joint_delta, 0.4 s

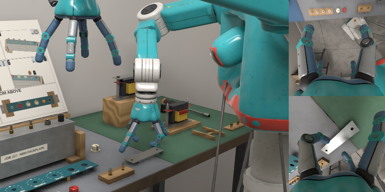R joints 67 47 -95 120 -117 69 132, 314 -170 890, 0 0 -100, -77 63 0, 44, tips 0 -30 112, 94 0 110, 0 27 111, -93 0 112. L joints 92 54 -68 103 -77 96 -21, 436 175 1190, 0 0 -100, 0 -100 0, 126, tips 0 73 123, 73 0 123, 0 -73 123, -73 0 123. Torso joints 561. Base. Camera 288 948 1324, 3 -97 -25, -100 -4 3

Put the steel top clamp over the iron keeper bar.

R482486493480480491499492t500504498i498500502m500495497r502500501 B500500500
